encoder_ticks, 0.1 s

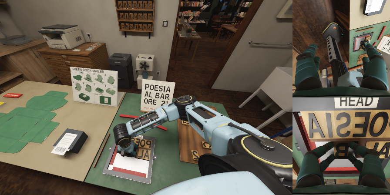R joints 64 23 -98 106 61 -80 -147, 341 -20 30, -1 0 -100, -57 -82 1, 32, tips 19 -24 131, 19 24 131, -19 24 131, -19 -24 131. L joints 95 119 -71 117 -57 109 -36, 245 434 349, 0 -39 -92, 72 -64 27, 112, tips 19 66 131, 19 -66 131, -19 -66 131, -19 66 131. Torso joints 801. Base. Camera 127 -32 655, 65 -30 -70, -42 -91 0
2771,2307,929,3255,2744,1138,372,32,19,-24,131,19,24,131,-19,24,131,-19,-24,131,3123,3399,1237,3383,1402,3293,1643,112,19,66,131,19,-66,131,-19,-66,131,-19,66,131,801,0,0,2048

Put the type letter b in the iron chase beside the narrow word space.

2771,2309,928,3254,2743,1140,369,35,19,-26,131,19,27,131,-19,26,131,-19,-26,131,3123,3399,1237,3383,1402,3293,1643,112,19,66,131,19,-66,131,-19,-66,131,-19,66,131,801,0,0,2048
